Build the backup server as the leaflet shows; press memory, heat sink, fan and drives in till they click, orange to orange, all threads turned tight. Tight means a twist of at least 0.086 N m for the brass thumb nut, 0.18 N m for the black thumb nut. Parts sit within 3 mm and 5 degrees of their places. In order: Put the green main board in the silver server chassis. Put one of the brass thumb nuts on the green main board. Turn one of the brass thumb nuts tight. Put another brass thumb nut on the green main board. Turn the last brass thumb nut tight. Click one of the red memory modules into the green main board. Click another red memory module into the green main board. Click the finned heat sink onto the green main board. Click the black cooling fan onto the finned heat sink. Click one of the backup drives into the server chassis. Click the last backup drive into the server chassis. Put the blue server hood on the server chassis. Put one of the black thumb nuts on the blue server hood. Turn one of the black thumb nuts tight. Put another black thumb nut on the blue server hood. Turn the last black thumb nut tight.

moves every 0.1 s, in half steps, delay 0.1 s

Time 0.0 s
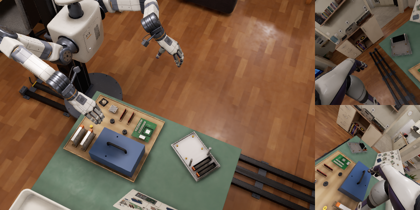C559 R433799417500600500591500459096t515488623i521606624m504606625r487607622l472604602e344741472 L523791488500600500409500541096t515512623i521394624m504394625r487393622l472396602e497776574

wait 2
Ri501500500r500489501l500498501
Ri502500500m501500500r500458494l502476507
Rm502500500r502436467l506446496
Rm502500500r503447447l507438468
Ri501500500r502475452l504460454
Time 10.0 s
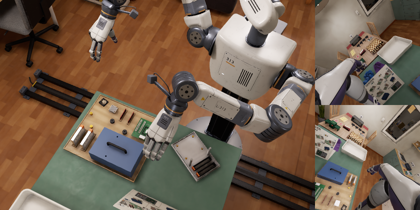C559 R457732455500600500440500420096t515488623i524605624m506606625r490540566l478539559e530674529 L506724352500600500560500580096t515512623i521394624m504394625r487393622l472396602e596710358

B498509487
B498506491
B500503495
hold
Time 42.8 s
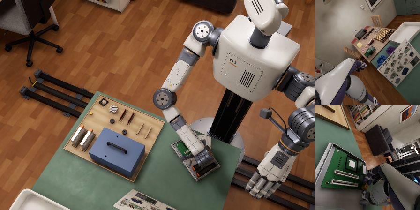C559 R571865404530595512489491599015t514531625i524562626m507562626r490540566l478539559e518795434 L585724322500600500562500578096t515512623i521394624m504394625r487393622l472396602e669722335

Rt500506500i500494500m500494500
R500500500500508500500t500502500i500499500m500494500
R498500501500544500500t500505499i500497499m500498499
R498502504500580500500t501512495i499494497m499496496r500501498l501500498
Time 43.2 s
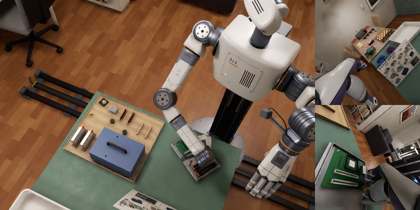C559 R571865404530595510493491599009t515534625i524559626m507558627r490540566l478539559e517796437 L585724322500600500562500578096t515512623i521394624m504394625r487393622l472396602e669722335

R498502508499602498500t502517493i498490496m499493495r500500497e441522597
R498500508499606498500t503517494m499492496l501501497
R501498509499606498500r500500497
R503498508500600500500r500500497l501500498
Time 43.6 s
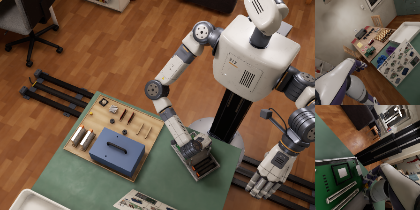C559 R570866404530595491551492585006t514536624i524557625m506557625r491540563l479539557e508799452 L585724322500600500562500578096t515512623i521394624m504394625r487393622l472396602e669722335

R502498506499562498500l500500498
R499498503499524498500t503512496i499493498m500494498
Rt501504499i500498499m500498499r500500501l500501500
R500498500500494500500t500499500i500501500m500501500l500500501
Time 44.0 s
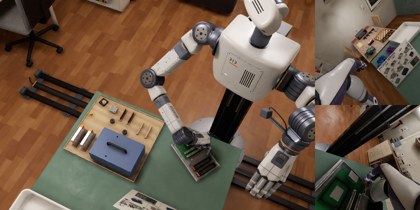C559 R570865404523595478585491552007t513536624i524557625m506558626r491540561l479540555e503802468 L585724322500600500562500578096t515512623i521394624m504394625r487393622l472396602e669722335

R499500498500458500500t500497500i500504500m500503500
R500500496500418500500t500495500i500505500m500504499l500500501
R500500493500398500500i500504500
R502500492501394502500t502506500i499495500m500499500r499500504l500499504e544472381
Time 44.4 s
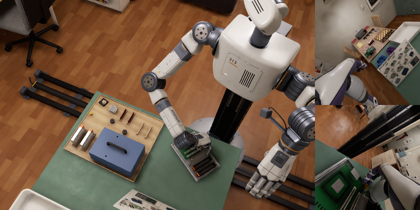C559 R570865404530595487560492580015t513532624i524561625m506561625r491540562l479540556e508800453 L585724322500600500562500578096t515512623i521394624m504394625r487393622l472396602e669722335

R502500492501392502500t502506500i499495500m500501500
R501498494501398502500i499495500
R501498497501434502500m500499500
R502500499501480502500t500509497i499495498m500495499r500500499l500500499
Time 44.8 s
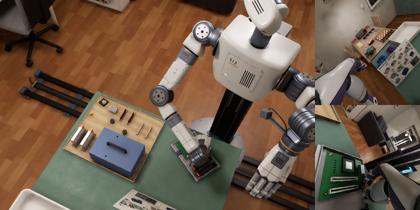C559 R571865404531595510494492599011t516534625i524559626m506562625r490540566l479539560e518795435 L585724322500600500562500578096t515512623i521394624m504394625r487393622l472396602e669722335

R499502503501536502500t500516494i499492496m500492497r500500497l501500497
R499502506500580500500t500518494i498491497m500493497
R498500508499602498500t500514495m500495498r500500497e441522597
R499500510499606498500t502515495m500494498r500500497l501500497
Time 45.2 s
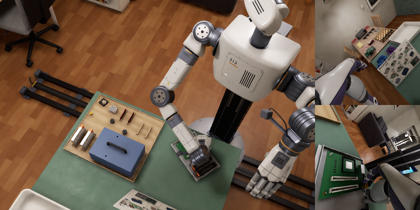C559 R570866404532595500526492596007t514537624i524558625m506559624r490540563l479539557e511799447 L585724321500600500562500578096t515512623i521394624m504394625r487393622l472396602e669722335

R502500511500606500500t503516494i498491497
R503498508500600500500i499492497r500500497
R503498505499564498500r500501497l500500498
R502500503499526498500t503513496i499494498m500495498r500500498
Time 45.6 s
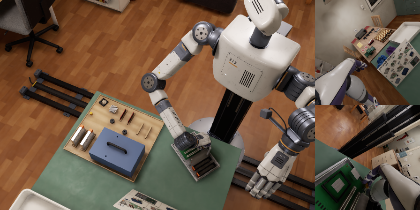C559 R570866404524595480582492557006t513536624i524557625m506559625r490540560l479539554e504802467 L585724322500600500562500578096t515512623i521394624m504394625r487393622l472396602e669722335

Rt501504499i499498500m500498500r500500501l501500500
R500500500500494500500t500499500i499502500m500501500l500500501
R499500498500458500500t500497500i500504500m500503500
R500500496500420500500t500496500i500505500m500505500l500500501
